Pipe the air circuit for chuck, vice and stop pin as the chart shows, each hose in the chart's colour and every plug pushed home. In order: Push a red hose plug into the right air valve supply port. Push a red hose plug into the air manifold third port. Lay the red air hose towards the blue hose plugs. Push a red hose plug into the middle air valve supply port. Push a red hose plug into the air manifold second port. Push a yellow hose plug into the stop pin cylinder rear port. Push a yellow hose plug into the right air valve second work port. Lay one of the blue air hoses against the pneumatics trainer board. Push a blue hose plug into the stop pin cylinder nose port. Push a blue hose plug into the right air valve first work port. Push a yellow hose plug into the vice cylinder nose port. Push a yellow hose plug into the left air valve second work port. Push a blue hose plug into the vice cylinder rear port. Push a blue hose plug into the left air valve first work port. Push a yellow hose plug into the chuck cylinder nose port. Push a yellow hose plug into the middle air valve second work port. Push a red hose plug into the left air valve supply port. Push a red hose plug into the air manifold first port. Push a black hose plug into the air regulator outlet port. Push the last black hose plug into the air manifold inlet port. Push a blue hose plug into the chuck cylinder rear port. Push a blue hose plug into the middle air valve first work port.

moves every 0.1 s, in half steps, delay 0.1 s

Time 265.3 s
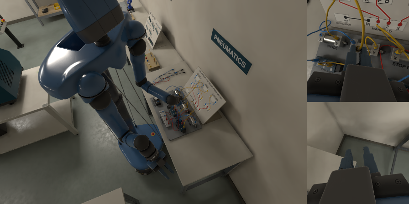C554 R497729298555564447431500428026e427750366 L530795455547575546543526414012e447751489

L432556442465498480500
L450554464474498488500
L473544484485500495500
L488526495
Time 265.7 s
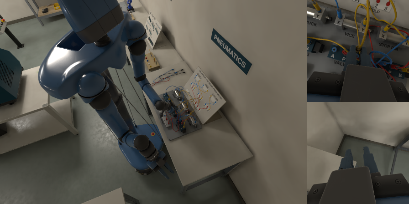C554 R497728298555564447431500428026e427750366 L518806445557576531546502411012e447749497

hold
hold
hold
hold
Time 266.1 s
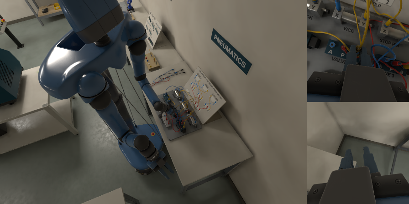C554 R498729298555564447431500428026e427750366 L517808445557577530546500411012e447749497

hold
L504502502
L508506503
L508512503
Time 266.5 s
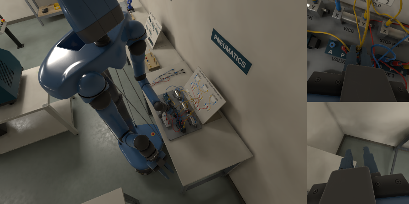C554 R497729298555564447431500428026e427750366 L517808445557577530546500411012e447749497

L507516502
L504522502
L501524502
L496516498
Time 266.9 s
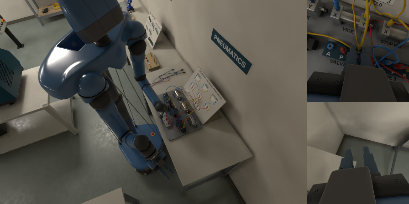C554 R497729298555564447431500428026e427750366 L519812445557577530546500411012e447750496

L492508497
L490502495
L492500497
L495500497
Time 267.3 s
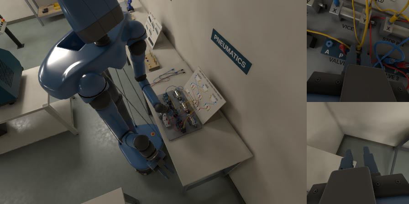C554 R497729298555564447431500428026e427750366 L517814445557577530546500411012e448750496

L499502498
L500506500
L500512500
L500518500
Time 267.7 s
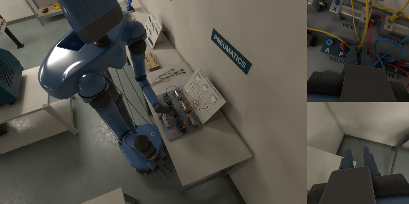C554 R497728298555564447431500428026e427750366 L517815444557577530546500411012e448750496

L500522500498500501500
L500526500
L500528500
L500526500
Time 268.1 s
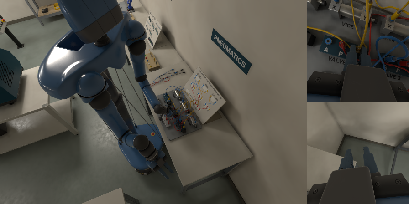C554 R497728298555564447431500428026e427750366 L517816444559575530546500411012e449750495

hold
hold
L500512503498502507514
L500504503
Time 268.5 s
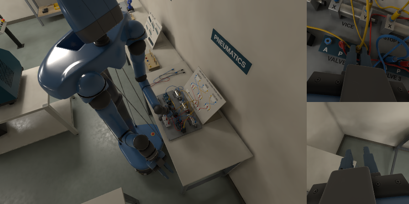C554 R497728298555564447431500428026e427751366 L517817444559575531546500411012e448750495

L500502500497500505500
L500502500
hold
hold
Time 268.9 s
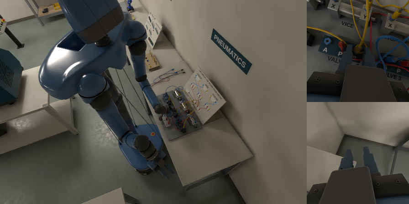C554 R498729298555565447431500428026e427751366 L517817444557576530546500411026e448750495

hold
hold
L500500500
hold
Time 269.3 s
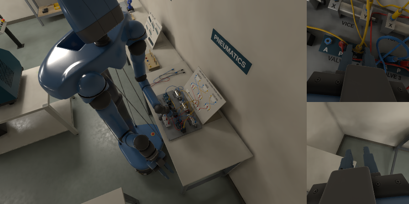C554 R497728298555564447431500428026e427750366 L517817444557577529546500411026e448750495

hold
L500500500500500500497
hold
hold
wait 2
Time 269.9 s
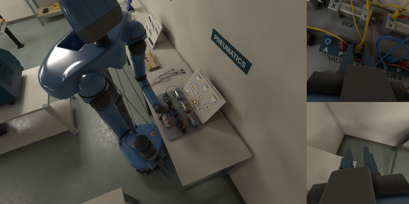C554 R497728298555564447431500428026e427750366 L517817444557577529546500411023e448750495

hold
L515490508
L529480515
L527488516
L520502511
